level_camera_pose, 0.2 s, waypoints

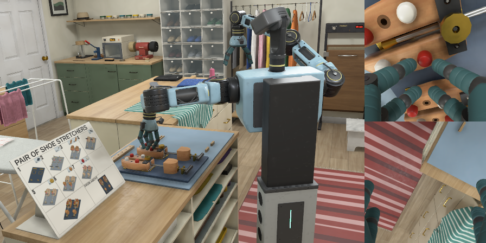R 272 309 1904, -1 100 1, -100 -1 -9, 112, tips 19 -66 131, 19 66 131, -19 66 131, -19 -66 131. L -192 639 1615, -9 99 -9, 73 0 -68, 16, tips 18 15 131, 19 -17 131, -19 -12 130, -19 11 130. Base. Camera 1605, -2 31 95, 100 5 0
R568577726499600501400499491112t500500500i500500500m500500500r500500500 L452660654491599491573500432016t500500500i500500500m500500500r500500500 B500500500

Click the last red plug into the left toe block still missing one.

L452659654491599490573500432010t500497499i500504499m500502500r500498500
